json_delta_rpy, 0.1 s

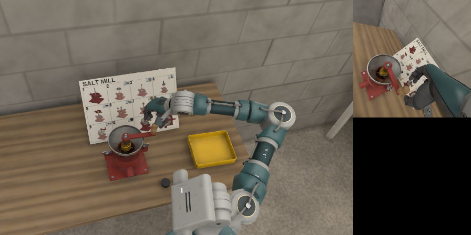R 527 -212 1046, 1 0 -100, 98 18 1, 42, tips 15 18 124, 24 76 125, 6 75 125, -10 40 66, -21 39 60. Base. Camera -87 302 2153, 42 -43 -80, -61 -78 10

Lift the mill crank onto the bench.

{"arm": {"position": {"x": 0.1, "y": 0.4, "z": -8.5}, "rotation": {"roll": 0.2, "pitch": 0.2, "yaw": 0.0}}}
